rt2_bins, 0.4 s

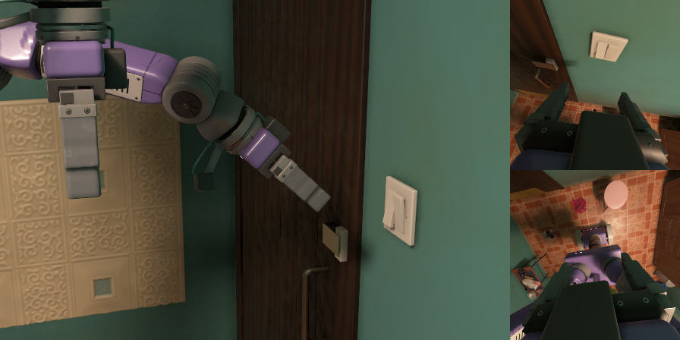R 294 -45 1445, 0 0 -100, 0 -100 0, 94. L 606 186 1334, 73 0 -68, 1 -100 0, 94. Camera 294 -662 1601, 26 93 -25, 96 -27 0

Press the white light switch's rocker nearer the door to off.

1 128 128 128 128 128 128 0 128 128 128 128 128 128 1
